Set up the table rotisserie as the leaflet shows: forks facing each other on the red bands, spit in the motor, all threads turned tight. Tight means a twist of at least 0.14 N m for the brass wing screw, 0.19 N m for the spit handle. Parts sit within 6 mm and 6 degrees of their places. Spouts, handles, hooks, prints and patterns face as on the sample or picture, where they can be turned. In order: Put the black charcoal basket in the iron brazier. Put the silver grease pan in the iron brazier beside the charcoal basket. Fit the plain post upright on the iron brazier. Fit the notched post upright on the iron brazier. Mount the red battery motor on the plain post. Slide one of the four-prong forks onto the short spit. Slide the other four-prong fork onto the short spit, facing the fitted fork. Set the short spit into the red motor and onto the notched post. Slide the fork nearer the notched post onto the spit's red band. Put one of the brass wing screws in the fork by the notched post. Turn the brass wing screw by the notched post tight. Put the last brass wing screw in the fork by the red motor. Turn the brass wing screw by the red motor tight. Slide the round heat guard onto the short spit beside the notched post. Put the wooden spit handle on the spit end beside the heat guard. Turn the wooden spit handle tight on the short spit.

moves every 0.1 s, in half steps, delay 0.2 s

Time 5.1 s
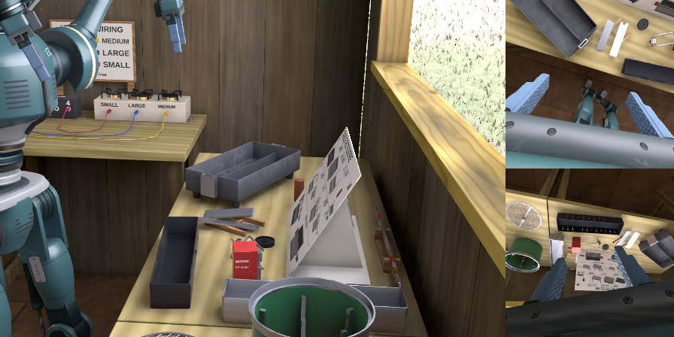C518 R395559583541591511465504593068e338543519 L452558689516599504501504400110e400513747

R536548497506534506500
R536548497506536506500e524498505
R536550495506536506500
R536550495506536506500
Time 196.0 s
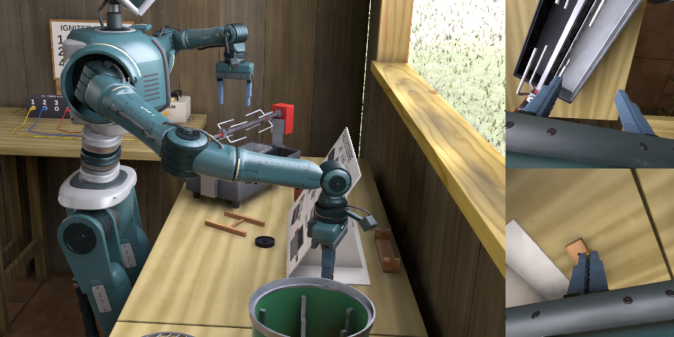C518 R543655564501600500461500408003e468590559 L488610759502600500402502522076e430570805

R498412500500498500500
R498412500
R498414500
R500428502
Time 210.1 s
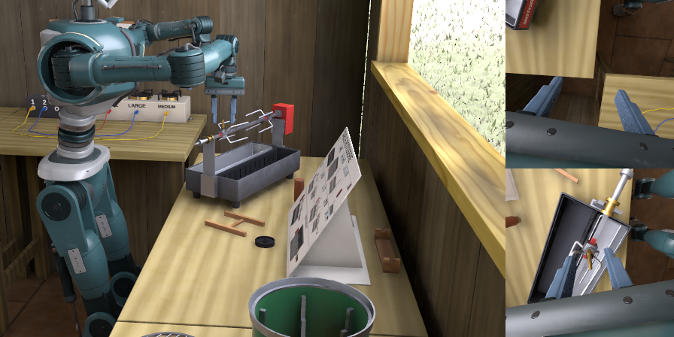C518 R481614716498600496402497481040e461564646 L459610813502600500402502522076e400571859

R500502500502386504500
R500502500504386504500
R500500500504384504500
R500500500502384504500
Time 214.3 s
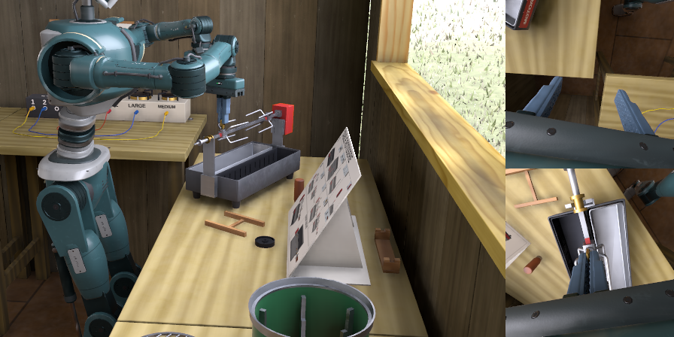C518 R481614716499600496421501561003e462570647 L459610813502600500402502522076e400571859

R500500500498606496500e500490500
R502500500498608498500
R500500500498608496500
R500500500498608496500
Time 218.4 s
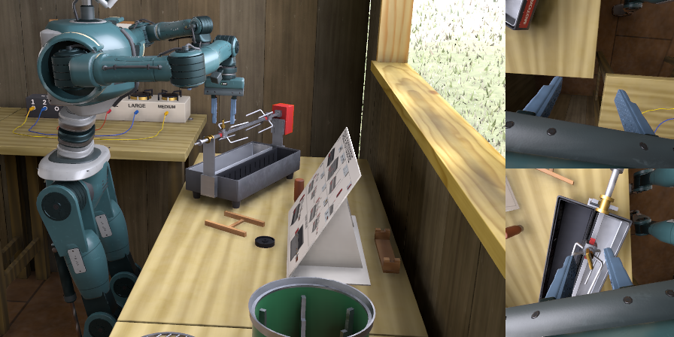C518 R481614717499600496400499503040e462564647 L459610813502600500402502522076e400571859

R500500500502386504500
R500500500504384504500
R500500500504384504500
R500500500502386504500
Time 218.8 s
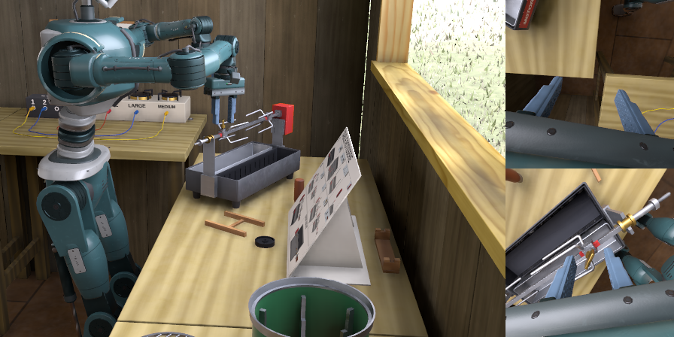C518 R481614716498600496424496435040e462565647 L459610813502600500402502522076e400571859

R500500500502386502500
R500500500502384504500
R500500500502384504500
R500500500504386504500
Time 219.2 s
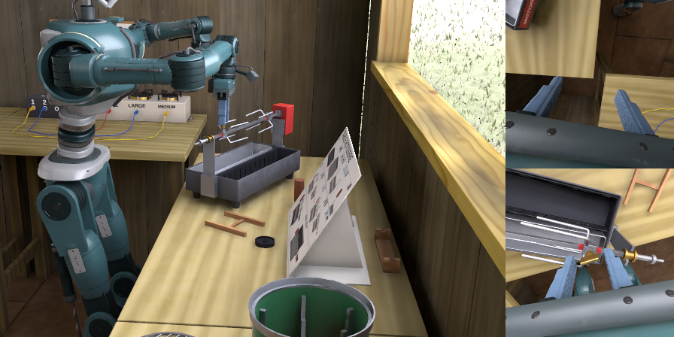C518 R481614717499600496498496400040e462567647 L459610813502600500402502522076e400571859

R500500500504386504500
R500500500502386504500
R500500500502386504500
R500500500502384504500
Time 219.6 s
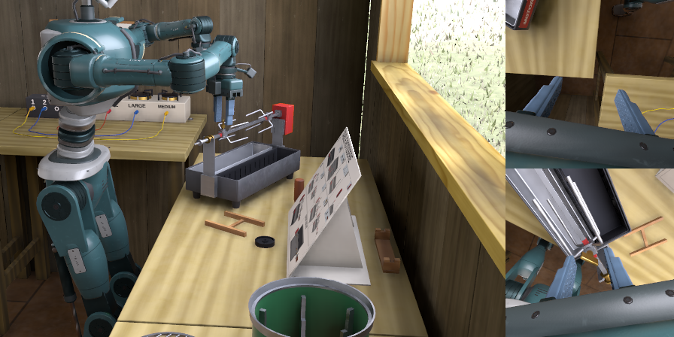C518 R481614716499600496573499432040e462568646 L459610813502600500402502522076e400571859

R500500500504384504500
R500500500504386504500
R500500500502386504500
R500500500502384504500
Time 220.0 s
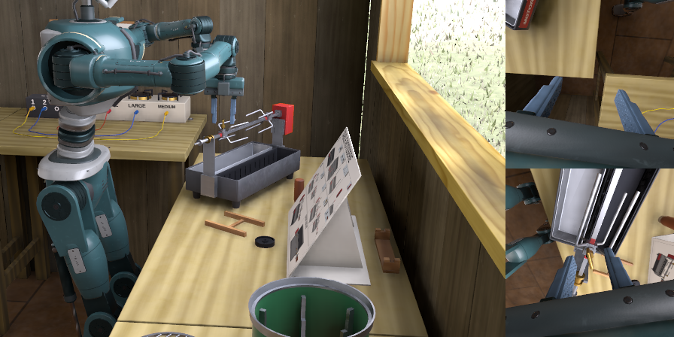C518 R481614716499600496600501498040e462568647 L459610813502600500402502522076e400571859

R500500500502384504500
R500500500502386504500
R500500500502386504500
R500500500504386504500
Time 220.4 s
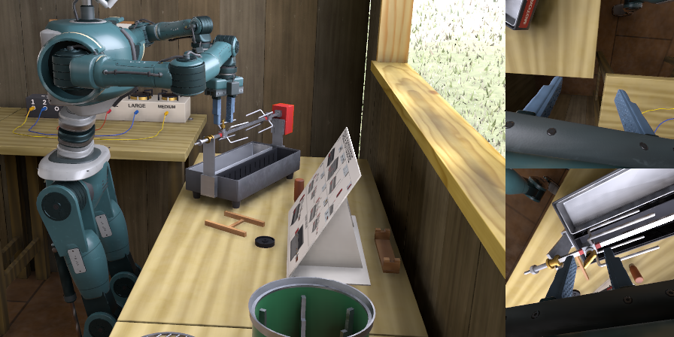C518 R481614716499600496560504580040e462569647 L459610813502600500402502522076e400571859

R500500500504386504500
R500500500502384504500
R500500500502384504500
R500500500502386504500
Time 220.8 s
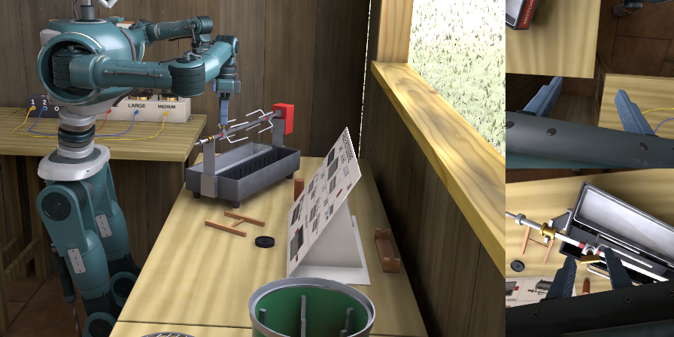C518 R481614716498600497492503600040e462570646 L459610813502600500402502522076e400571859

R500500500502394504500
R500500500502432502500
R500500500500474500500
hold
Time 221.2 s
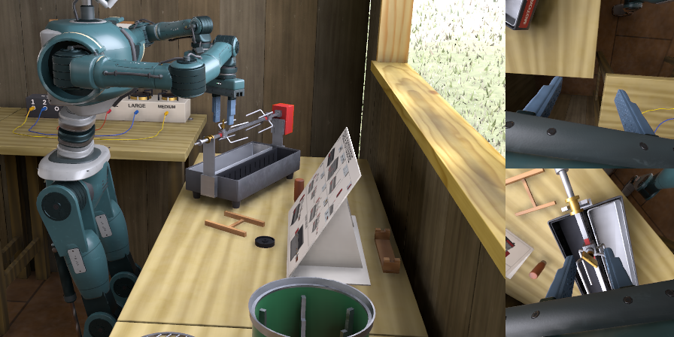C518 R481614716498600496416500554040e462570647 L459610813502600500402502522076e400571859

R500500500500500500500
hold
R500500500500500500460
hold
hold
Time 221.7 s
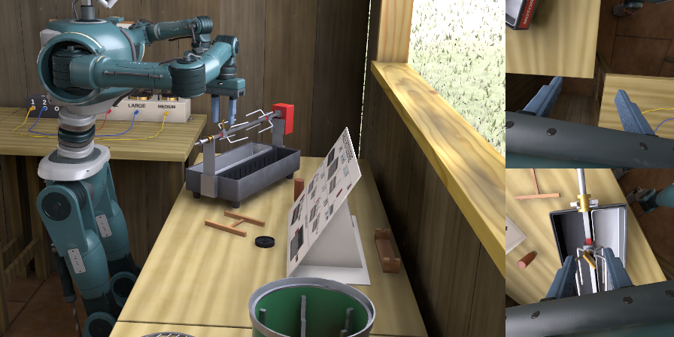C518 R481614716498600496410500543040e462570647 L459610813502600500402502522076e400571859

hold
hold
hold
hold
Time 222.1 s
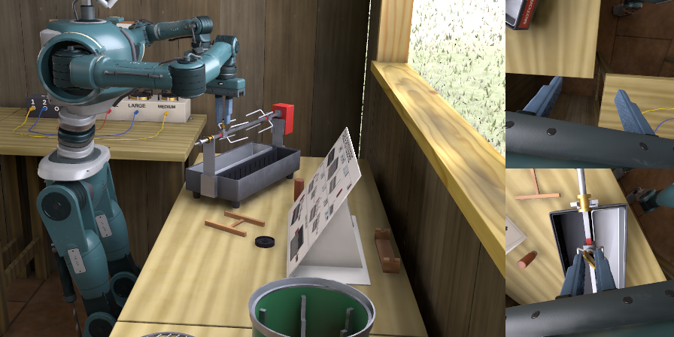C518 R481614716498600496410500543011e462570647 L459610813502600500402502522076e400571859

hold
hold
hold
R500500500500544498500
R500500500498590496500
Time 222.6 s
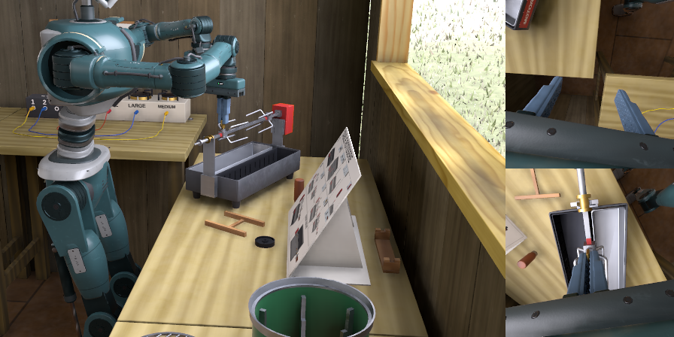C518 R481614716498600496410500543003e462570647 L459610813502600500402502522076e400571859

R500500500498610496500
R500500500498610496500
R500500500498610496500
R500500500498610496500
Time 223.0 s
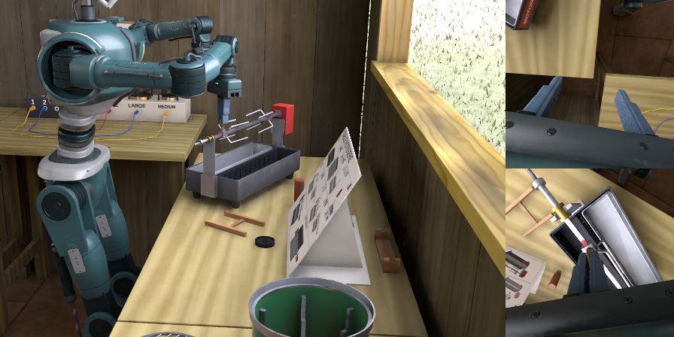C518 R481614716499600496451503587003e462570647 L459610813502600500402502522076e400571859

R502500500498610496500
R502500500498610496500e500490500
R500500500498610496500
R500500500498610496500
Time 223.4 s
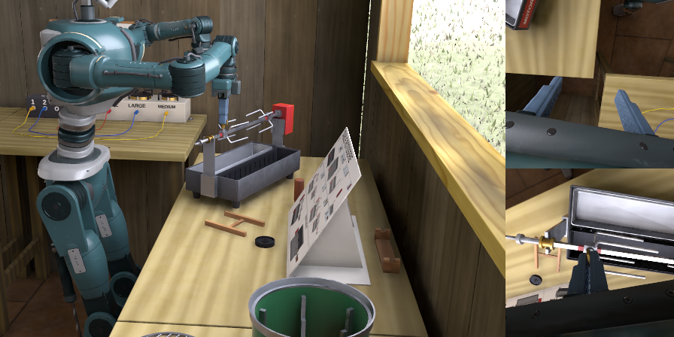C518 R481614717498600496529504596003e462570647 L459610813502600500402502522076e400571859

R500500498498610496500
R500500498496612496500
R500500500496612496500
R500500500498604498500
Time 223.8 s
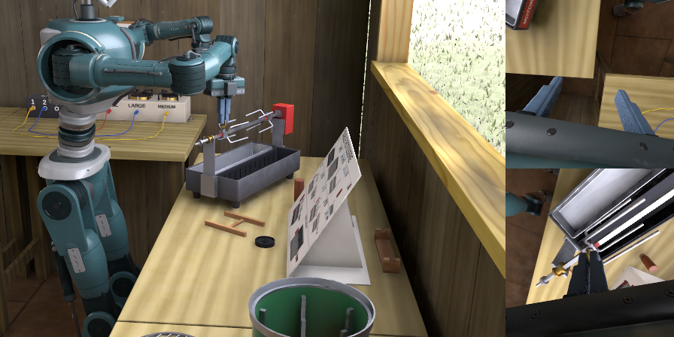C518 R481614717499600497589503546003e462569646 L459610813502600500402502522076e400570859

R500500500500566498500
hold
R500500500498504500500
hold
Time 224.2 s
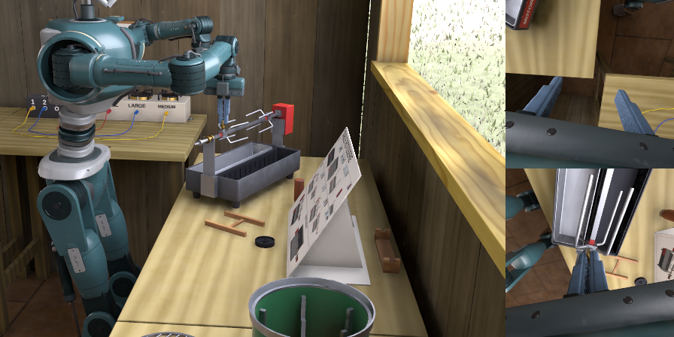C518 R481615717499600497599501487003e462568646 L459610813502600500402502522076e400570859

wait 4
R500498498
hold
hold
hold
R500498500498534498500
R500498500498570498500
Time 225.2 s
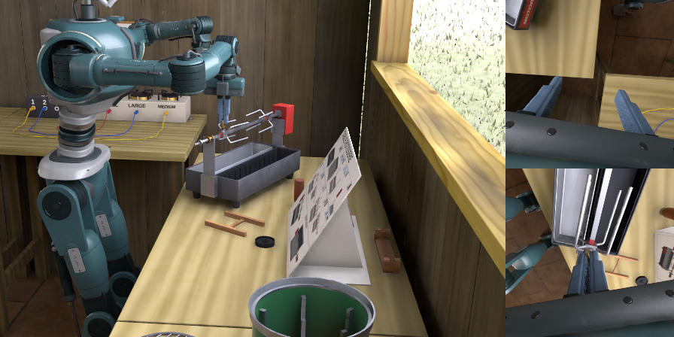C518 R481615716499600496599501487003e462568646 L459610813502600500402502522076e400570859

R500498500498584498500
R500498500498580498500
R500498500498552498500
hold
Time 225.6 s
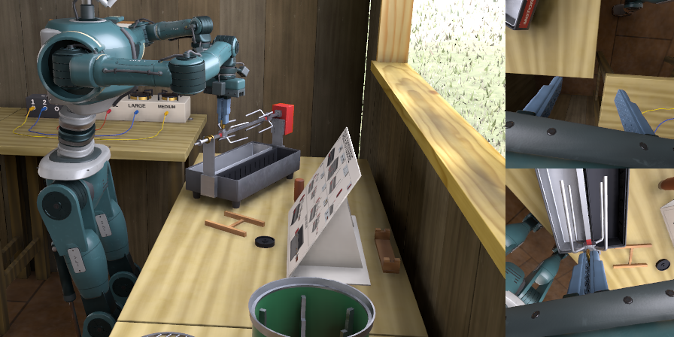C518 R481615716499600497586500450003e462568646 L459610813502600500402502522076e400570859

hold
hold
hold
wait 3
R500496500498534500500
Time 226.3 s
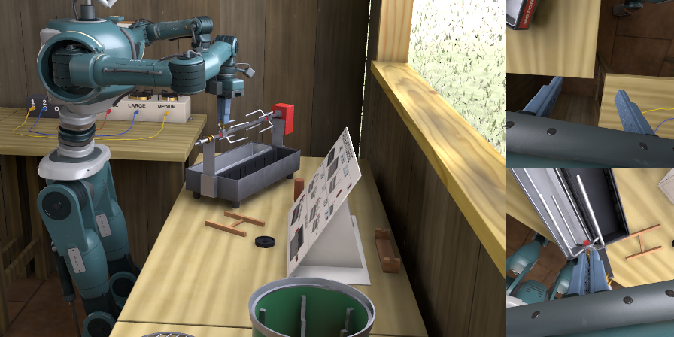C518 R481615716499600496573498431003e462568646 L459610813502600500402502522076e400570859

R500496500498570498500
R500498500498586498500
R500500500498580498500e500488502
R500498500498550498500
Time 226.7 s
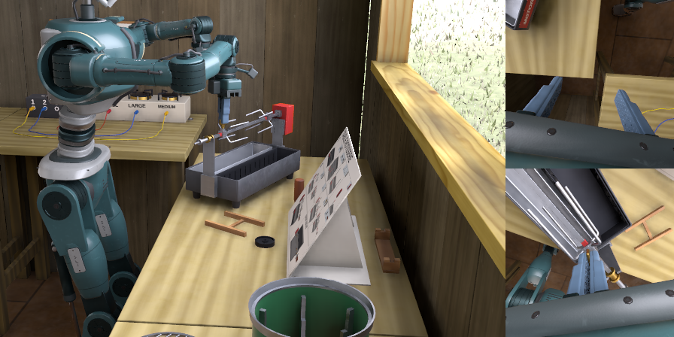C518 R481614716499600496547497412003e462568647 L459610813502600500402502522076e400570859

R500496500498520498500
R498498500
hold
R500498500500504500500
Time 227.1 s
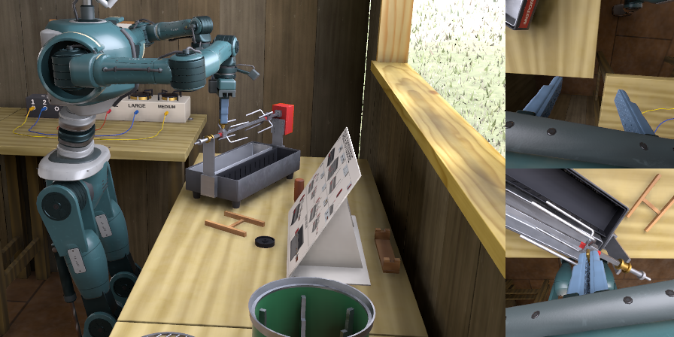C518 R481614716499600496518496402003e462566647 L459610813502600500402502522076e400571859

R500498500500534500500
R500498500498566498500
R500498500498582498500
R500498500498580498500
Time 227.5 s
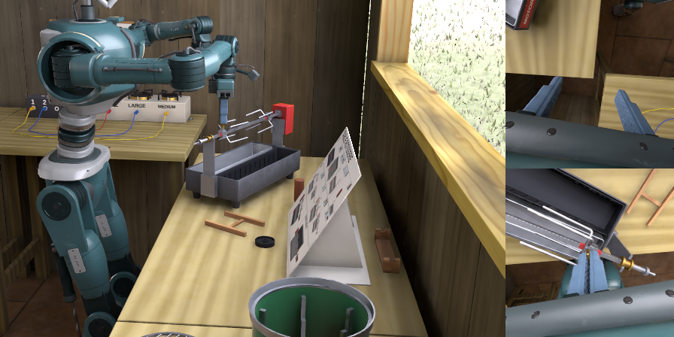C518 R481614716499600496502496400003e462566646 L459610813502600500402502522076e400570859

R500498500498552498500
hold
hold
R500498500500500500500
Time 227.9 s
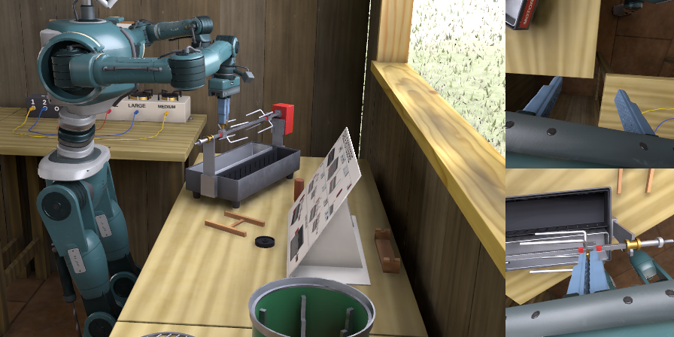C518 R481614716499600496457496410003e462566647 L459610813502600500402502522076e400570859

R500498500500506500500
R500498500500534500500
R500498500500566498500
R500498500498582496500
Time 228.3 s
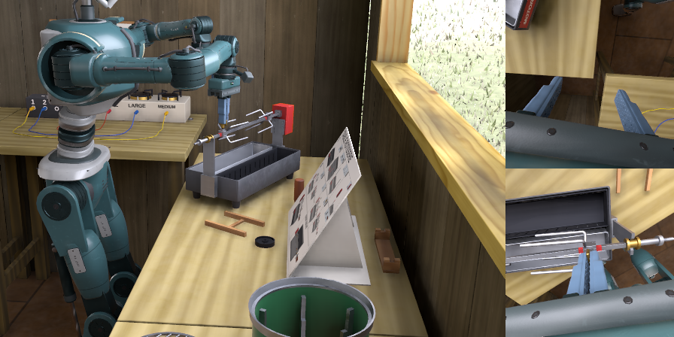C518 R481614716498600496453496412003e462566647 L459610813502600500402502522076e400570859

R500498500498580496500
R500498500498552498500
hold
hold
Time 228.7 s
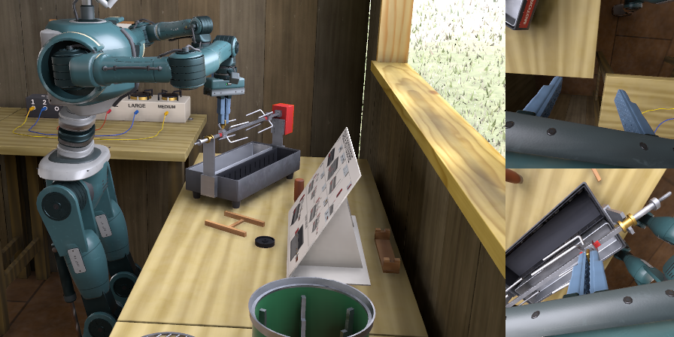C518 R481614716499600496414497449003e462565646 L459610813502600500402502522076e400570859

hold
R498498500500516500500
R498498500500530500500
R500498500500524500500
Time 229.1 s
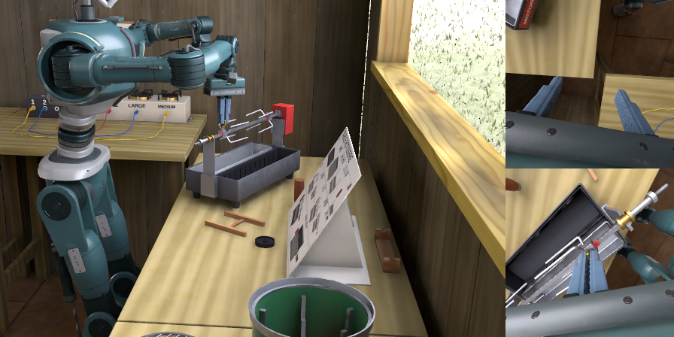C518 R481614716499600496412497452003e462565646 L459610813502600500402502522076e400570859

hold
hold
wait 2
R500498500500504498520
hold
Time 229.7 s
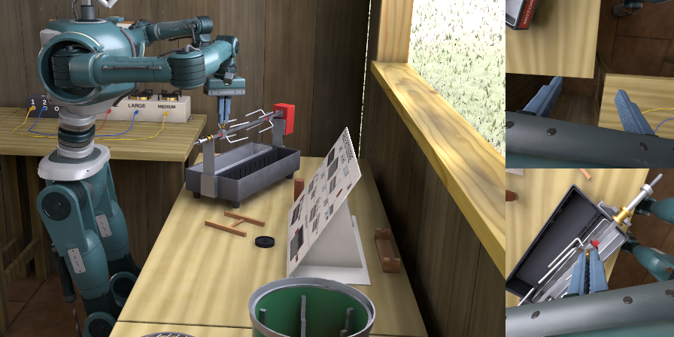C518 R481614717498600496407497463003e462565646 L459610813502600500402502522076e400570859

hold
R500500500
hold
hold
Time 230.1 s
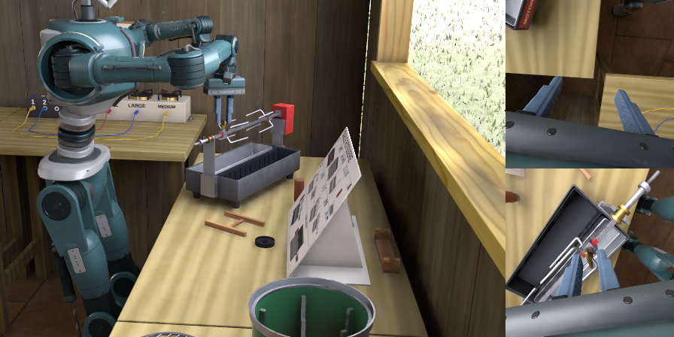C518 R481614716499600497407498464023e461565646 L459610813502600500402502522076e400570859

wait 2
R500492500
R500478500
R500468500
R500466500
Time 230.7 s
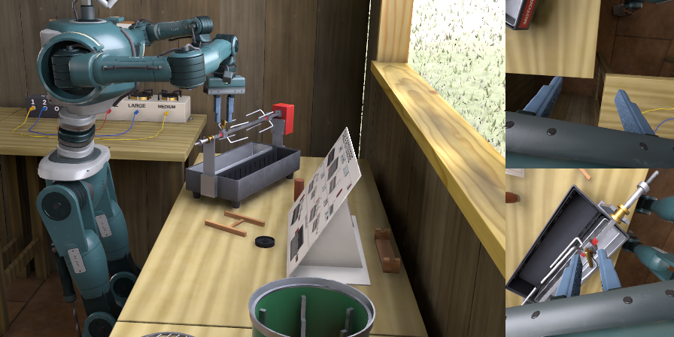C518 R481613716499600496406498465023e461564646 L459610813502600500402502522076e400570859

R500472500
hold
hold
R500500500
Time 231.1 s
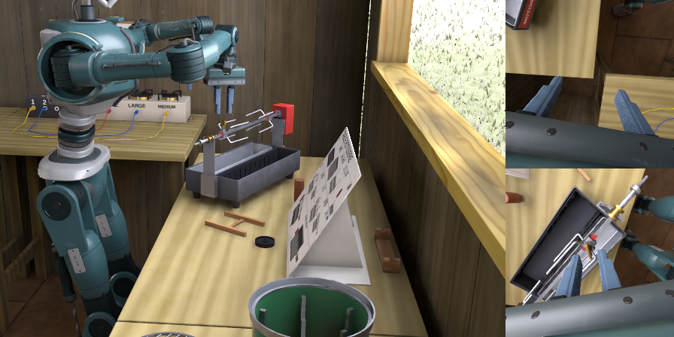C518 R481607716499600497406498465023e461561647 L459610813502600500402502522076e400570859

hold
hold
hold
R500502500
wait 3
R502486500
R502472500
